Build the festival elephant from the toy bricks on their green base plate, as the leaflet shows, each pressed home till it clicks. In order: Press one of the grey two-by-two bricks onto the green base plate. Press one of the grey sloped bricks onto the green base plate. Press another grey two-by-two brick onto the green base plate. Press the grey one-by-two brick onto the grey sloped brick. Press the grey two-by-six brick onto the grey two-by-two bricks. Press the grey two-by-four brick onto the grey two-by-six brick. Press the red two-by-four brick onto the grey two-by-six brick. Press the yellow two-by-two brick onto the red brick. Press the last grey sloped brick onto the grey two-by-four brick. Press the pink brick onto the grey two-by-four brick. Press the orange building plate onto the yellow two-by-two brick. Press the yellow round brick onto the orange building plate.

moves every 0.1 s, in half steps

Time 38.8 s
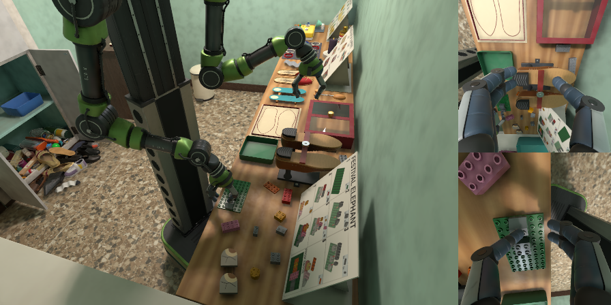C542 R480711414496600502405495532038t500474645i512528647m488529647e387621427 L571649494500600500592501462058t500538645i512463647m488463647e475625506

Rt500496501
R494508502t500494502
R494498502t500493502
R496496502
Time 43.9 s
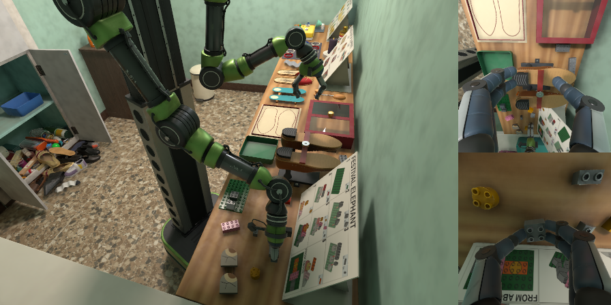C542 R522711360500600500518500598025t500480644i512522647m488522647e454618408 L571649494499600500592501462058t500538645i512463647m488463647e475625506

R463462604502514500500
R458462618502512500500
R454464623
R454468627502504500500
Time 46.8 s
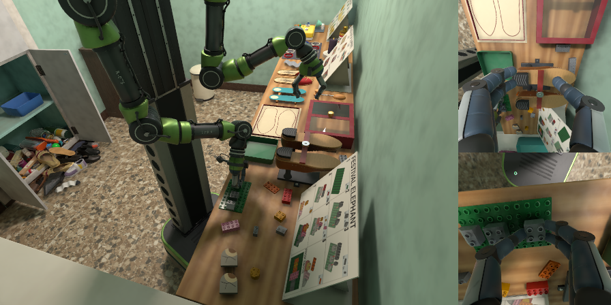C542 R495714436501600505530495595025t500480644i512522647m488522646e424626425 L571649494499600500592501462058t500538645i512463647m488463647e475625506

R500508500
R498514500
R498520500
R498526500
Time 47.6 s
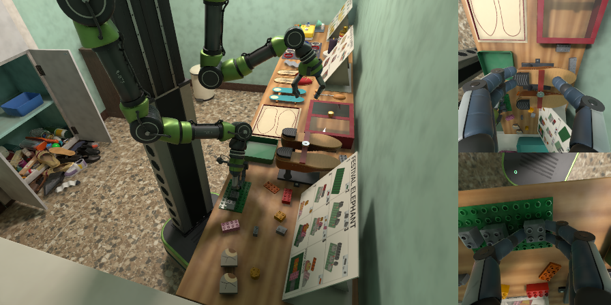C542 R496716436501600504530496595025t500480643i512522646m488522646e425626425 L571649494500600500592500462058t500538645i512463647m488463647e475625506

R498506500
R498502500502500502500
hold
hold
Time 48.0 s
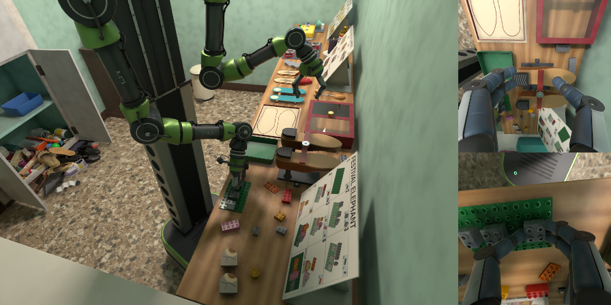C542 R496715436500600505530495595025t500480643i512521646m488522646e425626425 L571649494499600500592501462058t500538645i512463647m488463647e475625506

R498502500
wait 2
Rt500515495i500487496m500487496
R498500500t500500499i500499500m500499500
Rt500499500i500501500m500501500
R498496498t500498500i500502500m500502500
R498480498t500497500i500503500m500503500
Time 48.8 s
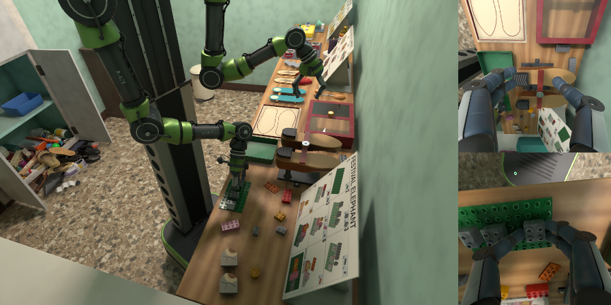C542 R496715436500600505530495595029t500477643i512523646m488523646e425626425 L571649494499600500592501462058t500538645i512463647m488463647e475625506

R498462496
R501446486500506500500i500502500m500502500
R506438468500516500500t500498501i500503500m500502500
R518446435502536500500t500498501m500502500
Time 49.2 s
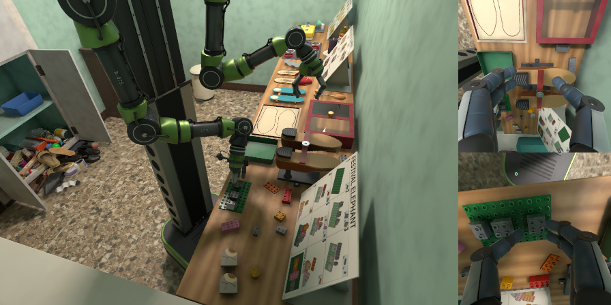C542 R496708434501600505533495594035t500474644i512526647m488526646e422626424 L571649494499600500592501462058t500538645i512463647m488463647e475625506

R528460404502556502500t500497502m500502500
R540480382500572502500
R546496375496582500500t500498501
R550510371494586500500
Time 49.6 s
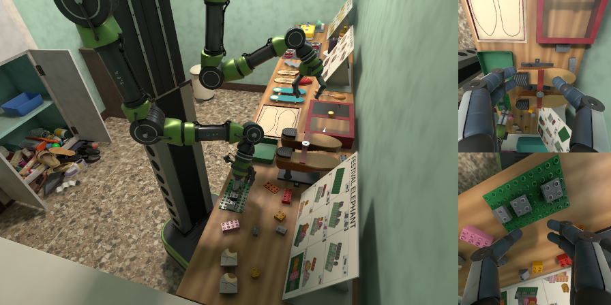C542 R502703417502600506564494577039t500471645i512528647m488528646e428626424 L571649494499600500592501462058t500538645i512463647m488463647e475625506

R554518369494588500500
R559516367494586500500
R558512371496584500500
R543506389498582500500
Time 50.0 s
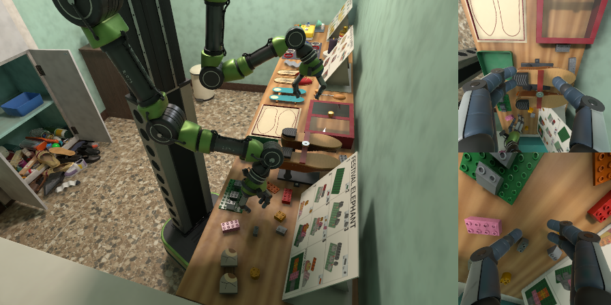C542 R510706398504600502590496543040t500471645i512528647m488528646e446622418 L572649494499600500592501462058t500538645i512463647m488463647e475625506

R522502409498582502500
R496500436500576504500
R481502455500568506500
R470510474500552506500
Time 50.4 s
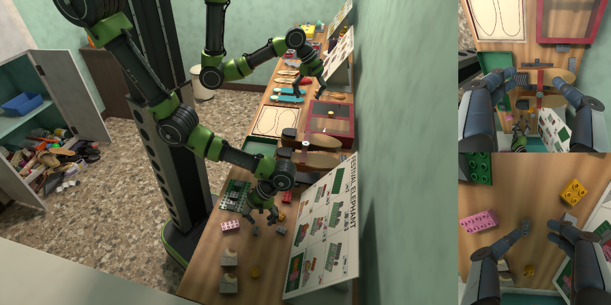C542 R514707383502600500600498494040t500471645i512528647m488528646e454618410 L572649494499600500592501462058t500538645i512463647m488463647e475625506

R467516486500538504500
R474518492500522502500
R486516497
R494512500
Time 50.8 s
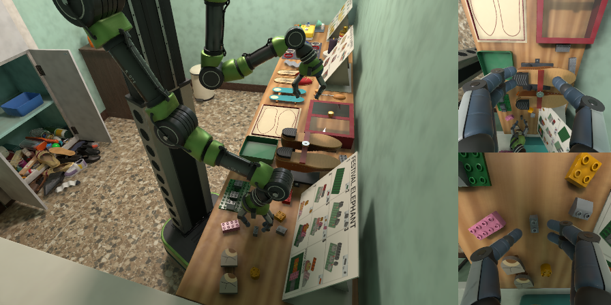C542 R509710381500600500597500477040t500471645i512528647m488528646e454618408 L571649494499600500592501462058t500538645i512463647m488463647e475625506

R498508500500502500500
hold
hold
hold
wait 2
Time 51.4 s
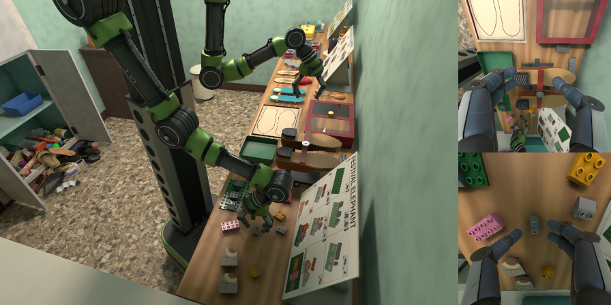C542 R509711381500600500597500477040t500471645i512528647m488528646e455618408 L571649494499600500592501462058t500538645i512463647m488463647e475625506

R498514502t500505500i500495500m500495500 L504494494504512498500t500495500i500505500m500505500
R498528502500502500500 L509490487508524497500
R498534500t500505500i500495500 L517486477512540493500t500499500i500501500m500501500
R498530500t500505500i500495500m500495500 L524486471515550491500t500493499i500506499m500506499
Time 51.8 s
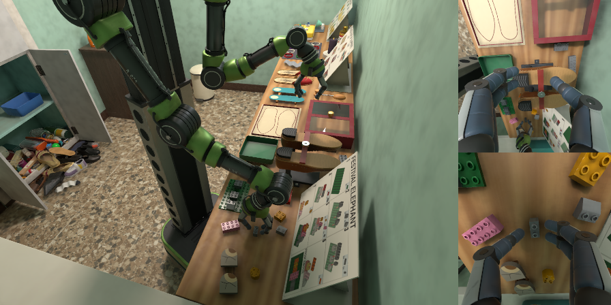C542 R509714381500600500597500476031t500476645i512524646m488524646e457617407 L573648492501600504588501452050t500534645i512467647m488467647e477625506

R498520500t500505500i500495500m500495500 L534490468517564489500t500499500i500501500m500501500
Rt500505500i500495500 L542498471519574489500t500493499i500506499m500506499
Rt500505500i500495500m500495500 L555526483520580493500t500501500i500499500m500499500
Rt500505500i500495500m500495500 L564556498520582499500i500499500m500499500
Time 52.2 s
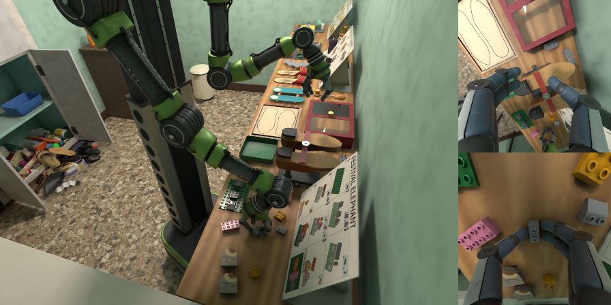C542 R509717381500600500597500476020t500481645i512518647m488519646e459616406 L580648488510599513563504422042t500530645i512470646m488470646e484626506

Rt500505500i500495500 L573588519522578507500
Rt500505500i500495500m500495500 L574610533521572513500
Rt500502500i500495500m500495500 L570622540521572519500
R498496502i500499500m500499500 L563622542519576521500
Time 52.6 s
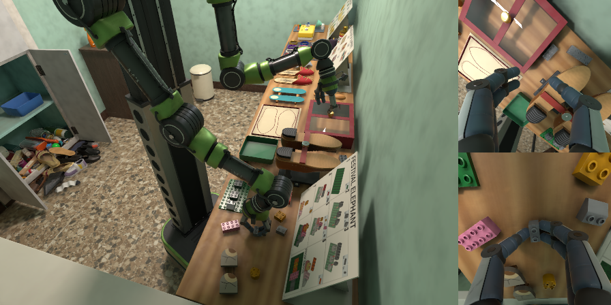C542 R510717381500600500597500476013t500485646i512514647m488515647e459616406 L592665492511597520524517405047t500532645i512469646m488469646e498626504

R496484506500498500500t500513494i500491496m500492496 L554608537517582521500
R491472509500492498500t500524487i500483491m500484492 L546590529515586519500
R483468521500476498500t500530482i500476488m500477489 L537568520513588515500
R474472532500458498500m500477489 L531552512513590513500
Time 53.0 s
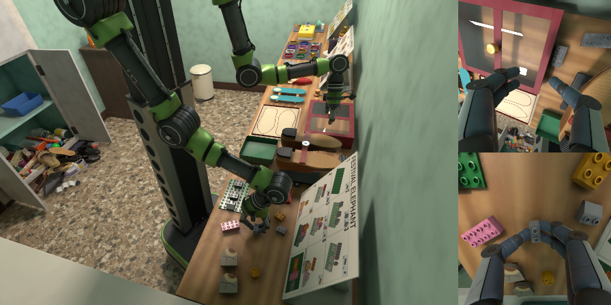C542 R509714382500600500598500478010t500487644i512514646m488514646e454618408 L600680497510596525482526405047t500532645i512469646m488469646e513624504

R467478546502440498500t500527485 L524538504511592511500
R467482552504426496500t500526485 L520530497509592511500
R466484558504416496500 L518522495509590511500
R466482560504410496500 L516516493509590509500
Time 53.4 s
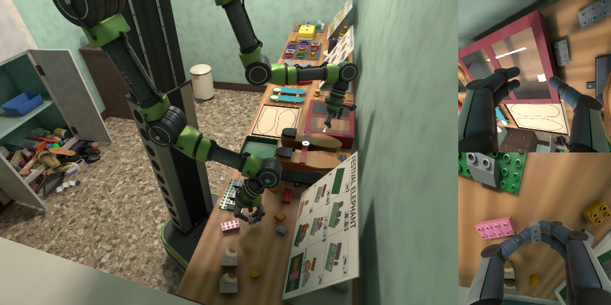C542 R505711389502600502599498512009t500488644i512514646m488514646e443623416 L605687498516596524436529429047t500532645i512469646m488469646e522622503

R462476562504408494500 L515510491509590509500
R458472561504406492500 L511508489507592508500
R448470559505408490500 L511504487508592506500
R442472556505410490500 L509502487510592507500
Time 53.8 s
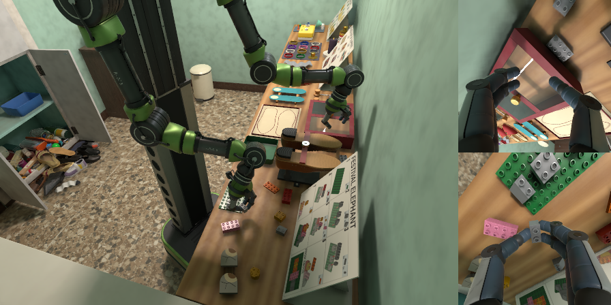C542 R498706401504600506576493565009t500488644i512514646m488514646e427626422 L608690496524596518406527477047t500532645i512469646m488469646e526620501

R443480552504418492500 L507500486510590505500
R449492549502426494500 L507498484512590505500
R459506540500440498500 L507498484512590505500
R470516532500456498500 L507498484512592503500
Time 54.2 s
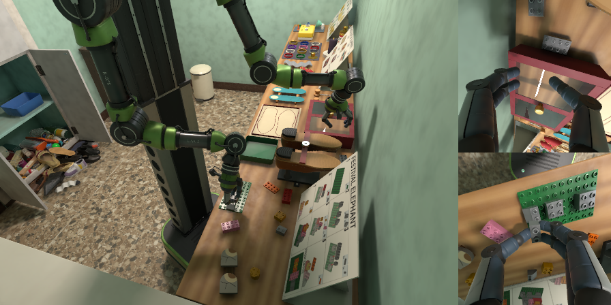C542 R490704408504599509544490589009t500488644i512514646m488514646e411626423 L610690494528595511406525522047t500532645i512469646m488469646e526620499

R481520519500474498500 L507498484510592501500
R487518509 L507496484510592501500
R494512504 L505496484512590499500
R496508502 L505494484512590499500
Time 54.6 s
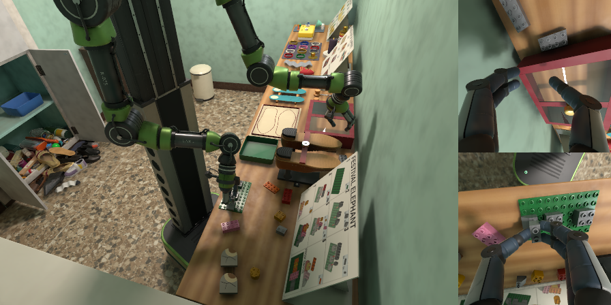C542 R487707411503599510530490595009t500488644i512514646m488514646e408626423 L612690491530595500434521572047t500532645i512469646m488468646e523621498

R498506502500500500500 L505496484512590497500
L505496486510592497500
Rt500525486i500476488m500476488 L505498488510592495500
L503498488508592495500
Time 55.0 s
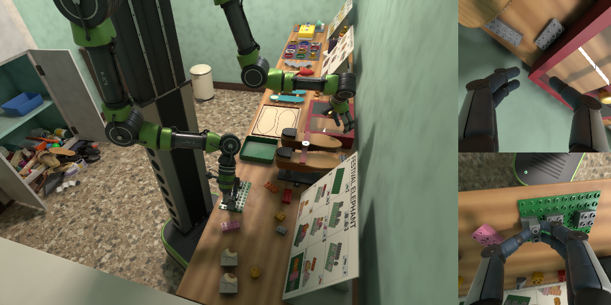C542 R487708411503599510530490595009t500488644i512514646m488514646e408626423 L613689488529595490479517596047t500532645i512469646m488468646e517623498

L505498488508590493500
L503500488508590493500
L505502490507590490500
L503506492506592492500
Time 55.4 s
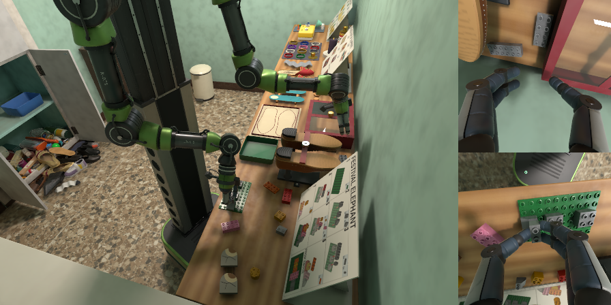C542 R487708411503599510530490595009t500488644i512514646m488514646e408626423 L614690486524595480530512595047t500532645i512469646m488468646e512625500

L504510492505592490500
L502512494505586490500
L502508498504560492500
L500504500502534494500
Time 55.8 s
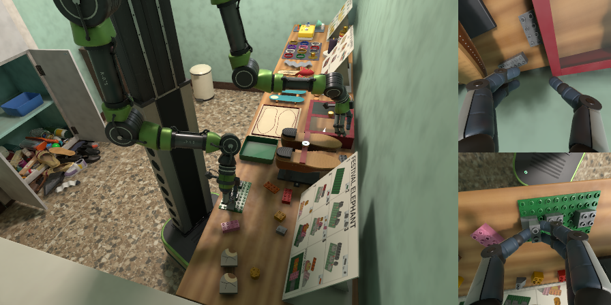C542 R487708411503599510530490595009t500488644i512514646m488514646e408626423 L615691484516595473571508570047t500532645i512469646m488468646e509625502

hold
hold
hold
hold
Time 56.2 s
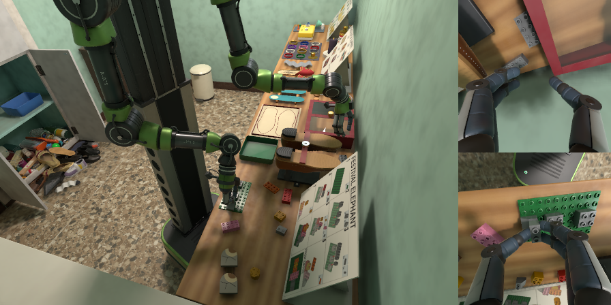C542 R487708411503599510530490595009t500488644i512514646m488514646e408626423 L615692484516595472575507566047t500532645i512469646m488468646e508625502

L498508498502528498500
L498522494502558496500
L499538490503578492500
L497550486503582490500
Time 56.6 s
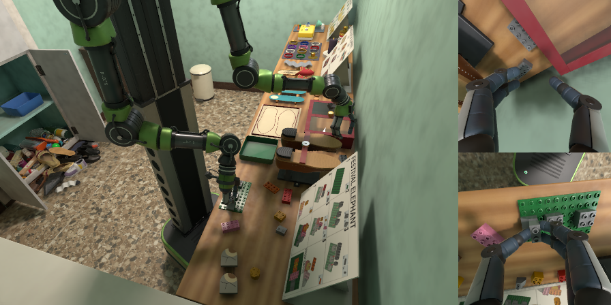C542 R487708411503599510530490595009t500488644i512514646m488514646e408626423 L614696483508595469591505540047t500532645i512469646m488468646e509625503

L493564480503574490500
L490574471503560492500
L488572467502540494500
L486562467500522496500
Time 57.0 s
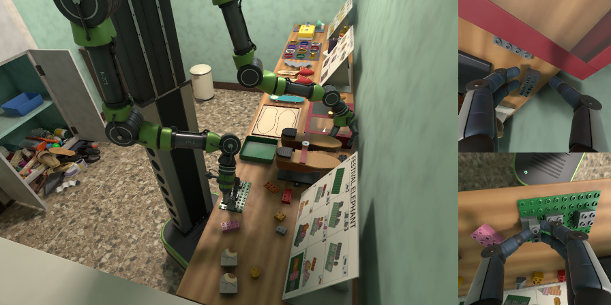C542 R488708411503599510530490595009t500488644i512514646m488514646e408626423 L613708478502595469600501509047t500532645i512468646m488468646e513624503

Rt500525487i500475487 L490542473
L491526481500504498500
L495512488
hold
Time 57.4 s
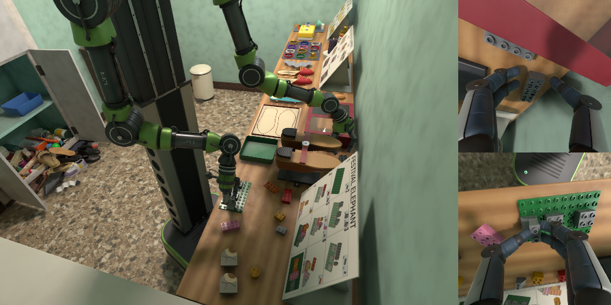C542 R487708411503599510530490595009t500488644i512513646m488514646e408626423 L612713475502595469600500506047t500532645i512468646m488468646e515624502

L496502496
hold
hold
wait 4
L498496500
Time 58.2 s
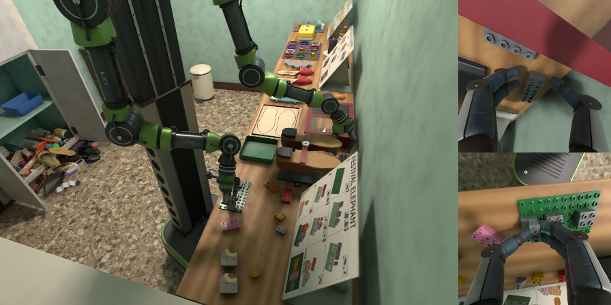C542 R487708411503599510530490595009t500488644i512513646m488514646e408626423 L612713475502595469600500506047t500532645i512468646m488468646e515624502

hold
hold
hold
R498502500498502502500 L498498500
R498504500496502502500
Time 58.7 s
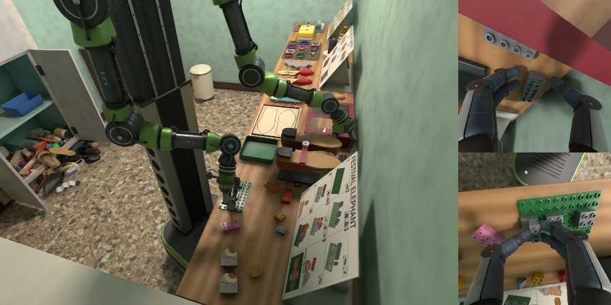C542 R487708411503600509530491595009t500488644i512513646m488514646e408626423 L612713475502595469600500506047t500532645i512468646m488468646e515624502

R498506500496502502500
R498506500
R498506500
R498508500
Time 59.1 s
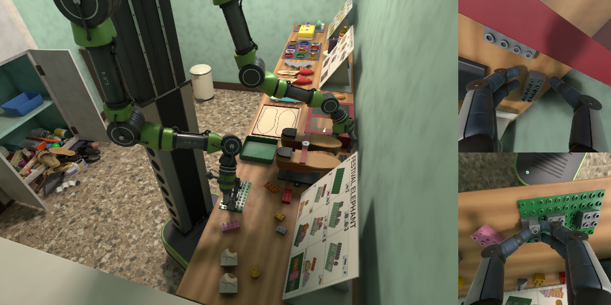C542 R487709411502600508531492595009t500488644i512513646m488514646e409626423 L612713475502595469600500506047t500532645i512468646m488468646e515624502

R498514500t500524488
R498520502
R498524502
R498530502
